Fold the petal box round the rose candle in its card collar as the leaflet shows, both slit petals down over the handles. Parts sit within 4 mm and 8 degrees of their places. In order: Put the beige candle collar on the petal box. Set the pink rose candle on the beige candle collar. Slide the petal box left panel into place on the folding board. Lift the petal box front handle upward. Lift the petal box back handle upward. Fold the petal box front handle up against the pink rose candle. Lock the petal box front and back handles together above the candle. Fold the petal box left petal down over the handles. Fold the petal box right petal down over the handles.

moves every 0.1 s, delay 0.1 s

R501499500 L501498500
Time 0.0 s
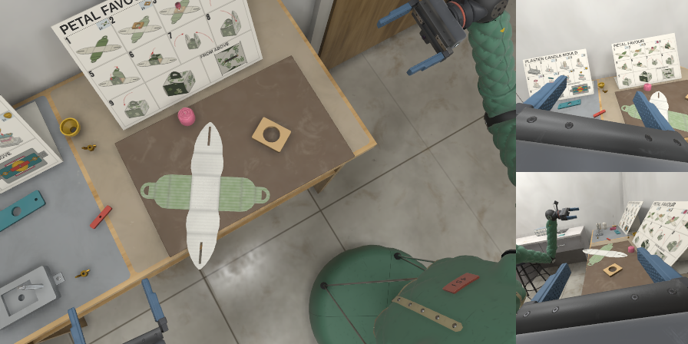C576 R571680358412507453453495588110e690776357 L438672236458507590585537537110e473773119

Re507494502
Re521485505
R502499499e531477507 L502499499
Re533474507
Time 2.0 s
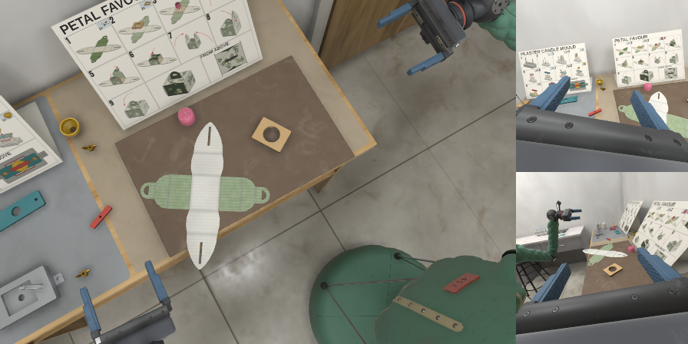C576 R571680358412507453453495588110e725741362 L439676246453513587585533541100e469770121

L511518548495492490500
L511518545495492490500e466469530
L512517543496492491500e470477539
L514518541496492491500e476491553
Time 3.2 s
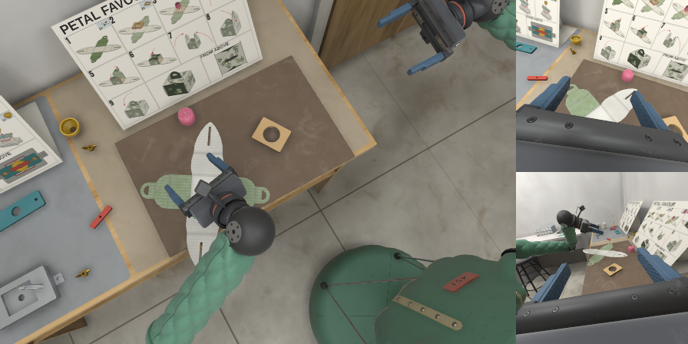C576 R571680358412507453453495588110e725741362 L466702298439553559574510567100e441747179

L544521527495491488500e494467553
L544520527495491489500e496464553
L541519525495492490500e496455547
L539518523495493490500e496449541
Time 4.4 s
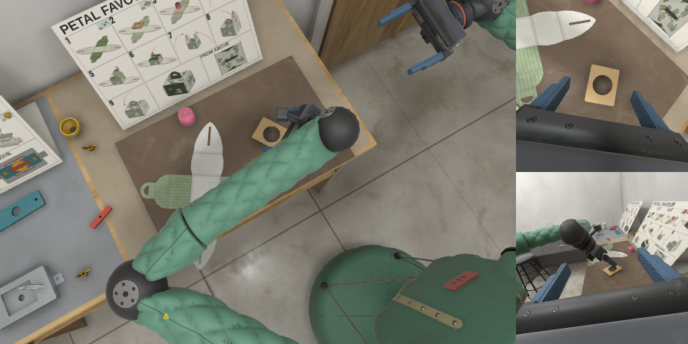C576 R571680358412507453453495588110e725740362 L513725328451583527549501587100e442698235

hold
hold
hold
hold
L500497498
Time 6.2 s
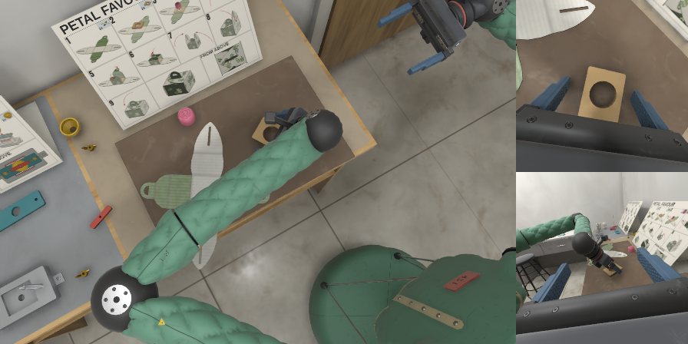C576 R572680358412507453453495588110e726740362 L508738331452584526548500588100e441685231

hold
R500498498500500500467 L500498499500500500460
L500498499500500500460
L500499499500500500460
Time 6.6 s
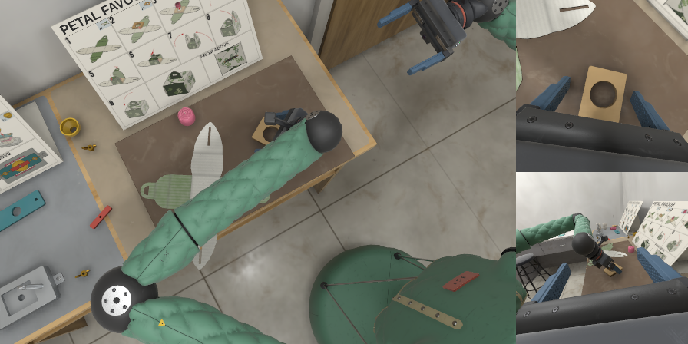C576 R571680358412507453453495588110e726740362 L508738330452584526548500588100e441685231

L500499499500500500471
hold
hold
R499499499 L500497498
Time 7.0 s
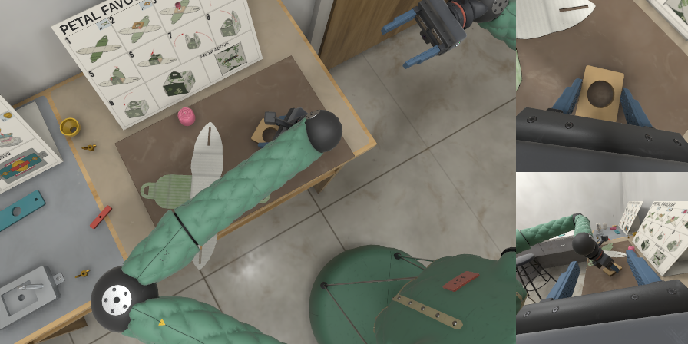C576 R571680358412507453453495588077e726740362 L508738331452584526548500588064e441685231

R492502498501501498500 L500490498
R481505496501503496500 L499481498501500500490
R468510493501505493500 L495472495500503500500
R458514491501507491500 L490469490500508500500
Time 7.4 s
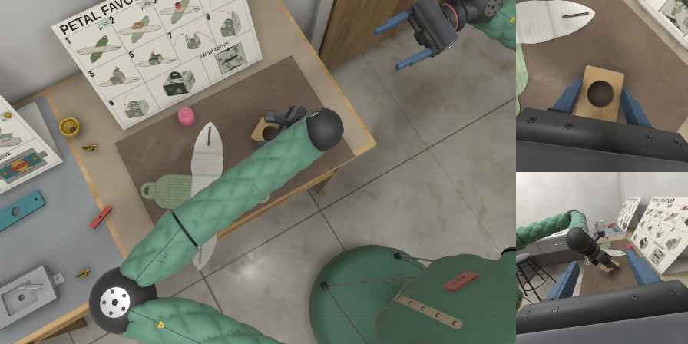C576 R566682357411510456455496589077e724738364 L507733330452584527548500588064e441684231

R450516490501508490500 L483476484500513500500
R448517490502508489500 L479489480500516500500
R447518491502508489500 L477497478500518500500e484502449
R448518491502509489500 L477498478501519500500
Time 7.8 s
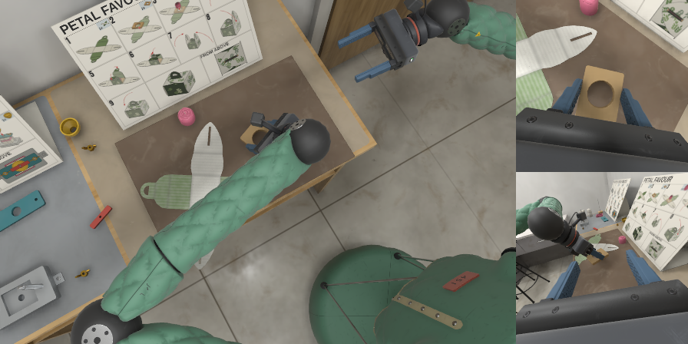C576 R546690354410524465464500593077e710732374 L500726324458584535564500577064e436680217

R449518491501509489500 L477498478501519500500
R449517491501509488500 L478498478500518500500
R448517491502509488500 L478498478500518499500
R449517491502509489500 L478498478500518499500
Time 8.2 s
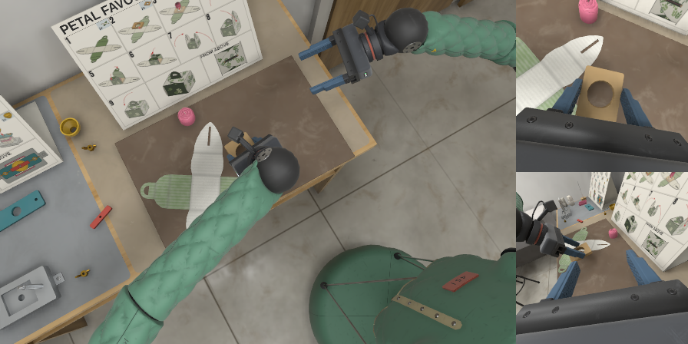C576 R524697351411539476476504597077e688731382 L491725315469584545582500557064e431682194

R449518491502509489500 L477498477500518500500e497507445
R449518491502509488500 L477498477500519500500e500506446
R449517491502509488500 L478498477501519500500e503506449
R449518491501509489500 L478498477500519500500e504507451
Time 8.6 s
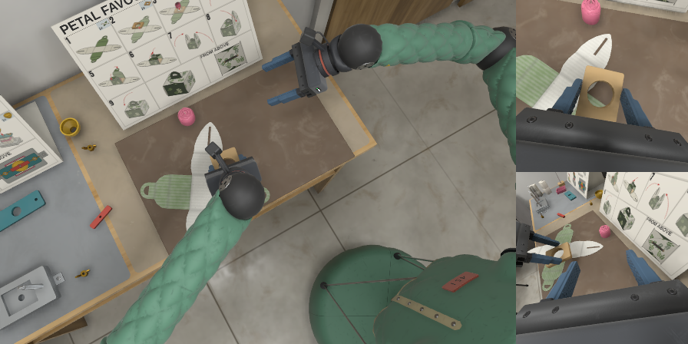C576 R503705348416554488488504599077e661730386 L481725306482584551594500533064e430684171

R449518491501509489500 L478497477500519500500e506505455
R450518492501508489500 L479499477500518500500
R451517492502508489500 L481504479500516500500
R451517492502509489500 L484511482500515500500
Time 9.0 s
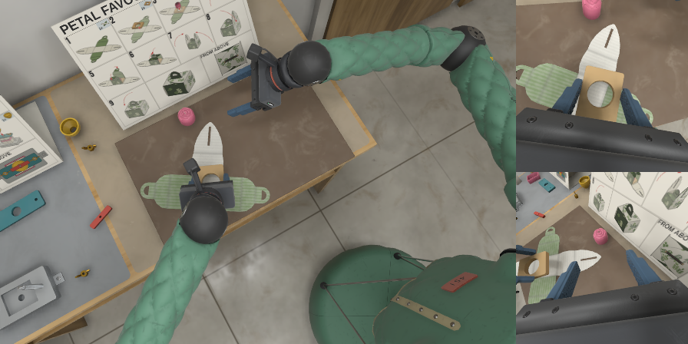C576 R485712345424565496499504600077e635727385 L473725298494584554599500511064e432686151

R453516492502508489500 L491516490500509500500
R457515492501508490500 L497517496
R467511494501506492500 L501510500
R478508496501504495500 L502503500500500500500
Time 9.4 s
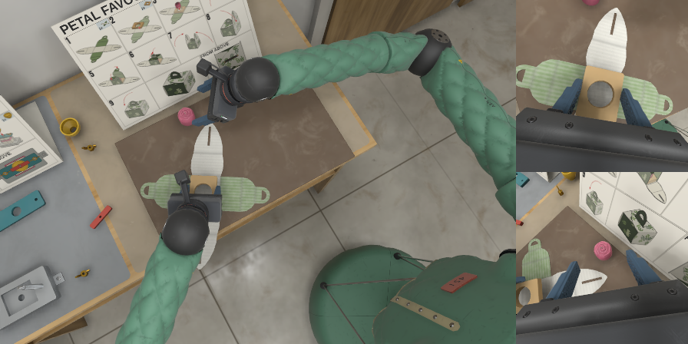C576 R463720341436577507512501599077e611722379 L468732293502584555600500497064e434689142

R490502498501502498500
hold
R501498500
hold
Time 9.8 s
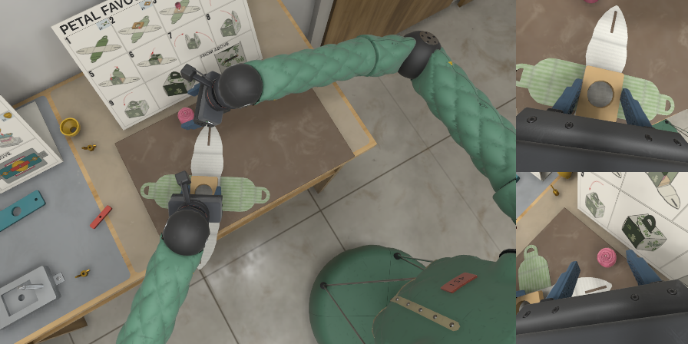C576 R458722340439579509514499599077e603721377 L468732293502584555600500497064e434690142

hold
hold
R502498499 L502498501
R503497499 L503498501
hold
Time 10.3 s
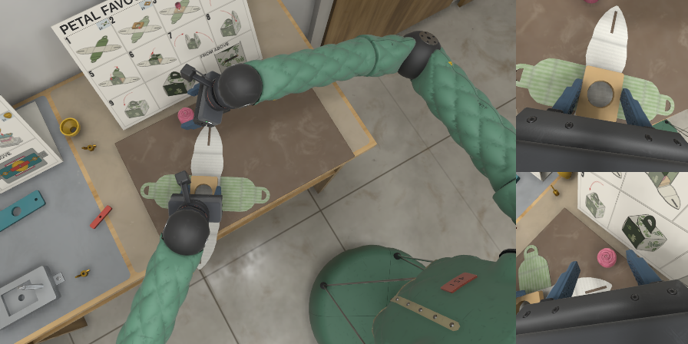C576 R458722340439579509514499599077e603721377 L468732293502584555600499497064e434690142

hold
hold
R496504502 L501503501
R491511504499501500500 L501508502
R487521505 L500511503500501500500
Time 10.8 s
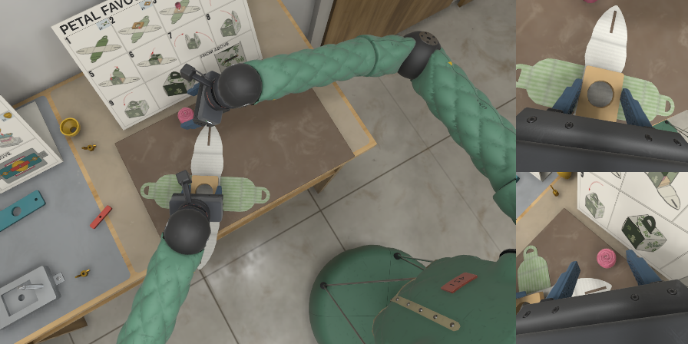C576 R457723341439579509514500599077e603721377 L468734294502584555600499497064e434690142

R487525505 L500510503
R492523504500500500500
R498517502
R501508500
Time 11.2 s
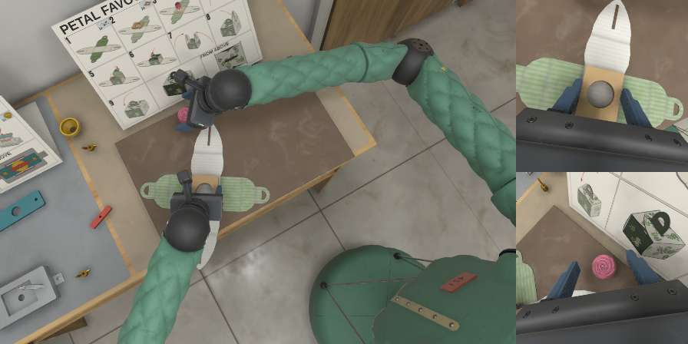C576 R453733343439579509515500599077e601725374 L468737295503584555600499496064e434692143

hold
L501499500
hold
R501499500500500500460 L501499500500500501538
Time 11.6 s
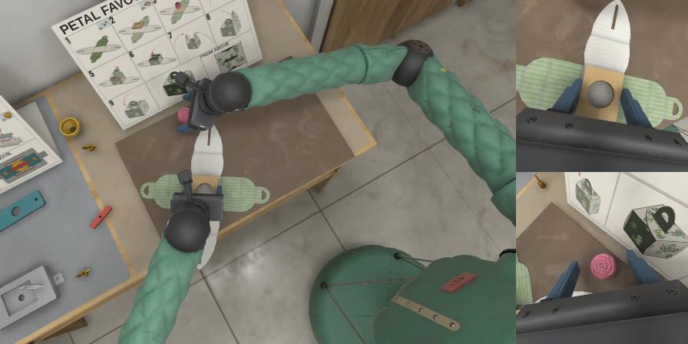C576 R453734343439579509515500599077e601727374 L468737295503584555600499496064e434692143

R501498500500500500460
R501498500500500500464
hold
hold
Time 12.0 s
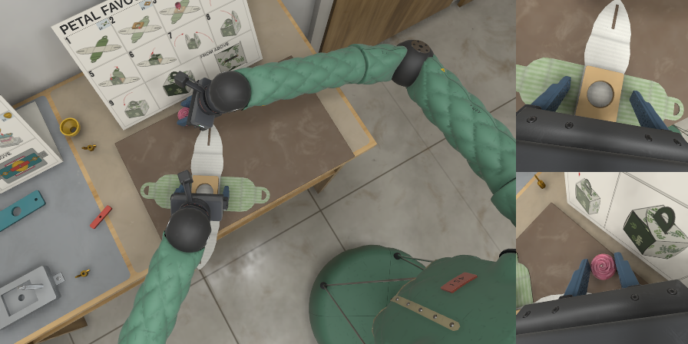C576 R453734343439579509515500599040e601727374 L468737295502584555600500496102e434692143

hold
R502497500 L501497500
R502489500500500500490 L501490500
R502480498 L501482498501500500500
R506471489500497500500 L497477488504500500500e505495482
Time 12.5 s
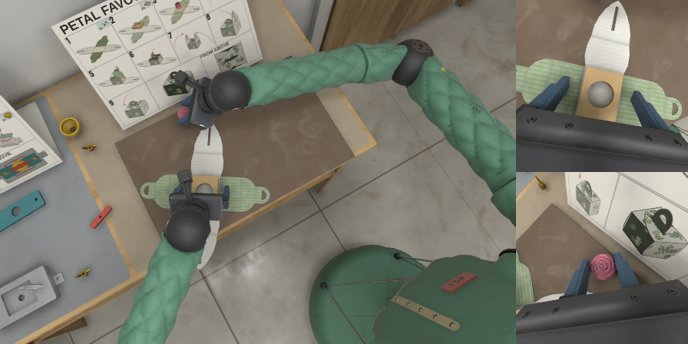C576 R453732343439579509515500599040e601726374 L468735295502584555600500496102e434691143

R511470477500495500500 L492477476508500499500e511498461
R517478463500492500500 L487481464512500499500
R521490452500489500500 L486487458514500499500
R523500449500488500500 L486494459514499500500
